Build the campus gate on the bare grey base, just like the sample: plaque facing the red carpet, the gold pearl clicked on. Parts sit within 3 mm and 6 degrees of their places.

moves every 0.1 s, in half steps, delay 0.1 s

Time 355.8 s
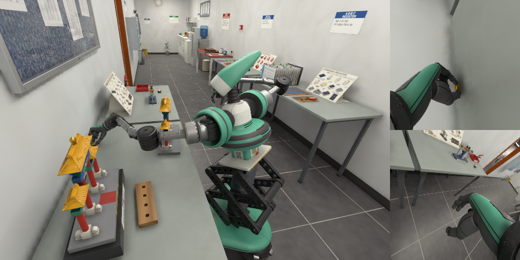C530 R550634598500600500421500561051t515514624i524580625m507580625r490541566l479539559e653587569 L353664490461576448579500439006t515468623i516438625m506456566r490459559l478459554e450619438

L536480522524500485500
L541484527528500481500e503488478
L545490529533500480500t500496499i500503499
L545492527533500480500t501495499i501505499m500500499r499499499l500500499
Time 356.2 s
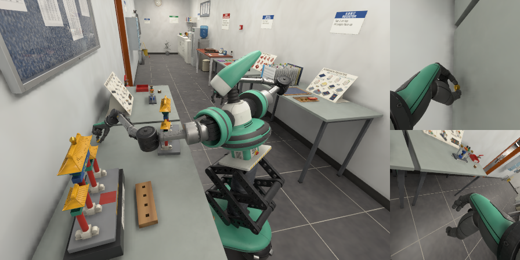C530 R550634598500600500421500561051t515514624i524580625m507580625r490541566l479539559e654587569 L360661495469586460579501439006t515468623i515438624m506456566r490459559l478459554e450618434

L541496525533500478500t501494499i501506499m500500498r499499498l500499498
L536496522535500478500t500493498i501507498
L532500520535498478500t500491498i501508498m500499498r500499498
L530500518535498478500t500490497i501509497l500500499
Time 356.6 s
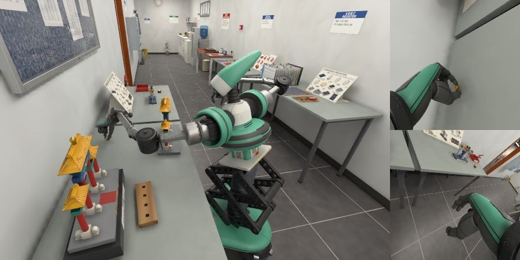C530 R550634598500600500421500561051t515514624i524580625m507580625r490541566l479539559e653587569 L370660501482597481580503440005t515467623i516439625m506456564r490458558l478459552e451617429

L527498513535500478500t501492498i501507498
L521498511535500478500t501494498i501506498
L517500508535500478500t501493498i501508498
L515502508535500478500t500494498i501506498
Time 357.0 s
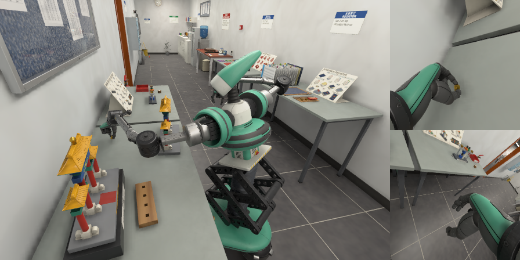C530 R550634598500600500421500561051t515514624i524580625m507580625r490541566l479539559e653587569 L376660505498600505581505441005t515467623i516439625m506455563r490457556l478459551e453618425

L511502505535500480500t500495499i501505499
L510502503533500480500t500494498i501506498
L508504501533500480500t500498499i500503499
L506506499535500478500m500501501r500500501l501500501
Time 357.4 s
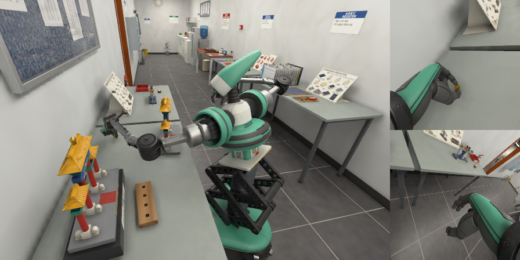C530 R550634598500600500421500561051t515514624i524580625m507580625r490541566l479539559e653587569 L379661507513595528582506443006t515467624i516438625m506455563r490457556l478459551e454620421

L502508498535500480500m500501502r500501501e505510493
L500510498530500481500t501495499r500501501
L498508496526500483500t501496500r500500501l500501501
L498508496522500486500m500500501r500500501
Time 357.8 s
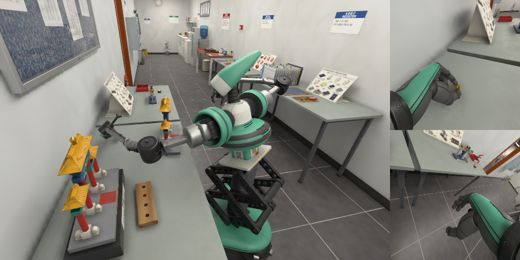C530 R550634598500600500421500561051t515514624i524580625m507580625r490541566l479539559e653587569 L380662508526583549583507444006t515468623i515438625m507456565r490458557l478459552e455623420

L498504498513500491500
Lt500496499
hold
L502500500
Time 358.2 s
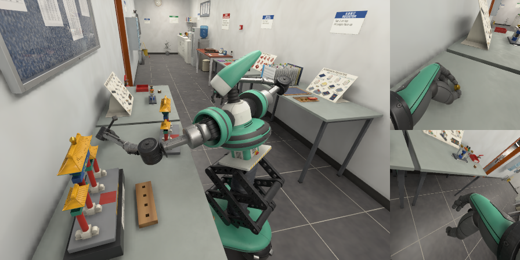C530 R550634598500600500421500561051t515514624i524580625m507580625r490541566l479539559e653587569 L380663508532576557583506445006t515468624i515438625m507456565r490458558l478460553e455625421

hold
L500502500
L500504500
L502506500
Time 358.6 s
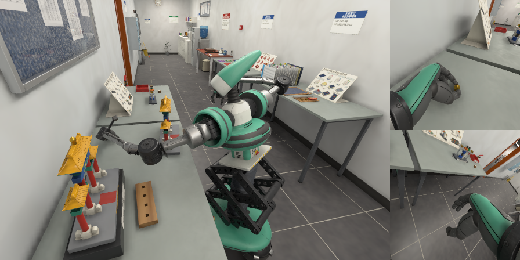C530 R550634598500600500421500561051t515514624i524580625m507580625r490541566l479539559e653587569 L380663508532576557583506445006t515467624i515438625m507456565r490458558l478460553e455625421

L500506498
hold
L500502500
L500500500
hold
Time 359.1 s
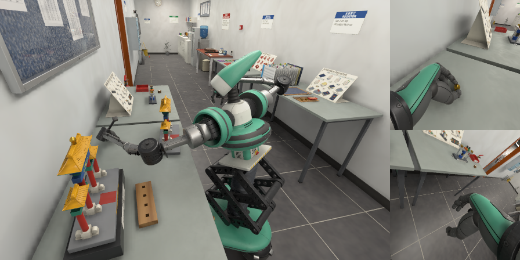C530 R550634598500600500421500561051t515514624i524580625m507580625r490541566l479539559e654587569 L380664508532576557583506445005t515467624i515438625m507456565r490458558l478460553e455626421

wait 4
Lt500498499
Lt500499500i500501500
Lt500501500i500499500
Lt500501500i500498500
Lt500502500i500498500
Lt500503500i500497500
Lt500504500m500500502r500501502l500500501
Lt500504500i500498500m500499503r500500502l500500503
L502492502t500505500i500497500m500499504r500500502
L500474500m500499503r500500502l500500503
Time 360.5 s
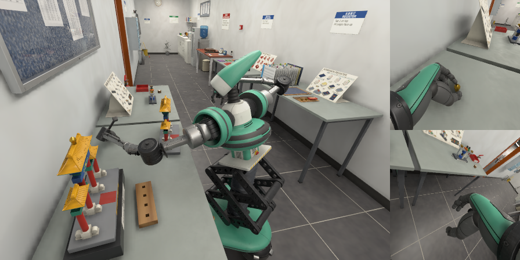C530 R550634598500600500421500561051t515514624i524580625m507580625r490541566l479539559e653587569 L380664508532576557583506445013t515472624i515433625m507456567r490459560l478460554e455626421

L500458500i499497501r500500502
L500452500m500500502r500500502
L502460500r500500502l501500501
L500478500t500501501r500500502l501500501
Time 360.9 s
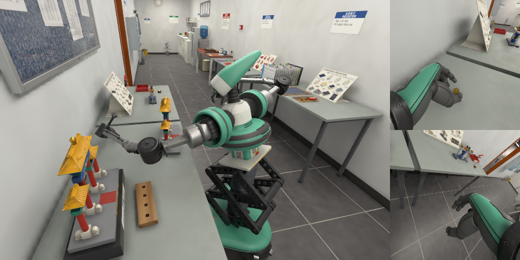C530 R550634598500600500421500561051t515514624i524580625m507580625r490541566l479539559e653587569 L380657508532576557583506445019t515476624i515429626m507455570r490458562l478460557e455624420

L500492500m499500502r500500502
Ll500501501
Lm500501501r500501501
Lm500501502
Lt500505501i501493501m500500506
Lt500517502i503482502m499495526
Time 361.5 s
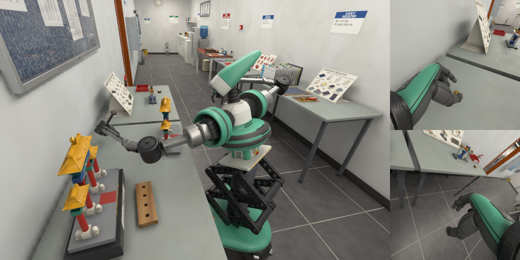C530 R550634598500600500421500561051t515514624i524580625m507580625r490541566l479539559e653587569 L380654508532576557583506445019t515477625i515429626m506456573r490459565l478461559e455623420

Lt500528500i506473500m498471545r500500501
Lt500528497i506477498m499449542l501500501
Lt501518496i506484496m500452522
Lm503466505
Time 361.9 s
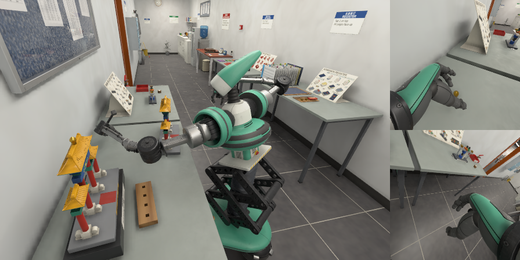C530 R550634598500600500421500561051t515514624i524580625m507580625r490541566l479539559e653587569 L380654508532576557583506445074t515504625i520402626m504428620r490459566l478461559e455623420

Lt500503499i502496499m502484500
hold
hold
L502496502489502507500t500496502i500502501
